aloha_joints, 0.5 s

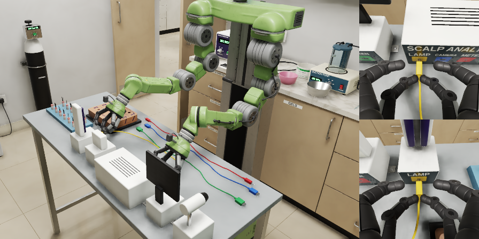R joints 2 -25 77 53 163 70 -112, 651 -212 57, 72 0 -69, 0 -100 0, 44, tips 18 -30 131, 18 30 131, -18 9 144, -18 -9 144. L joints 2 -18 59 71 159 79 -114, 645 208 59, 72 0 -69, 0 -100 0, 44, tips 18 30 130, 18 -30 130, -18 -8 144, -18 9 144. Torso joints 665. Base. Camera 1254 960 799, -60 -65 -47, -75 66 3
[0.027, -0.306, 1.028, 1.245, 2.776, 1.373, -1.988, 0.35, 0.018, 0.030, 0.130, 0.018, -0.030, 0.130, -0.018, -0.008, 0.144, -0.018, 0.009, 0.144, 0.041, -0.428, 1.343, 0.928, 2.845, 1.220, -1.958, 0.35, 0.018, -0.030, 0.131, 0.018, 0.030, 0.131, -0.018, 0.009, 0.144, -0.018, -0.009, 0.144, 0.665, 0.000, 0.000, 0.000]

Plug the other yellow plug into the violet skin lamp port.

[0.027, -0.261, 1.009, 1.207, 2.780, 1.358, -1.983, 0.35, 0.018, 0.030, 0.130, 0.018, -0.030, 0.130, -0.018, 0.013, 0.132, -0.018, -0.012, 0.132, 0.040, -0.377, 1.320, 0.891, 2.846, 1.213, -1.955, 0.35, 0.018, -0.030, 0.131, 0.018, 0.030, 0.130, -0.018, -0.011, 0.132, -0.018, 0.011, 0.133, 0.665, 0.000, 0.000, 0.000]
